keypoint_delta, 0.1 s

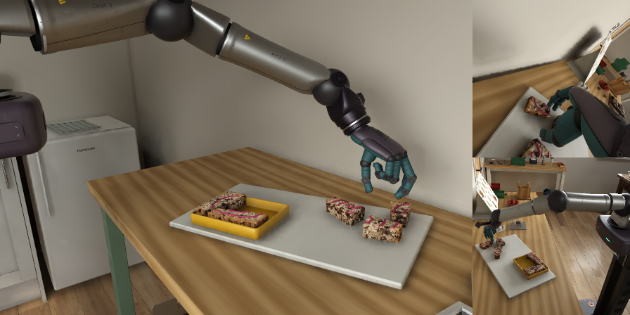R 289 301 773, -1 100 0, 84 1 -55, 45, tips 15 17 125, 23 77 125, 6 77 125, -10 40 66, -22 39 59. Camera 386, -2 27 96, 100 6 0

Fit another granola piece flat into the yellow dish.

R530507498494501495512499510t500500500i500499500m500499500r500500500l500500500
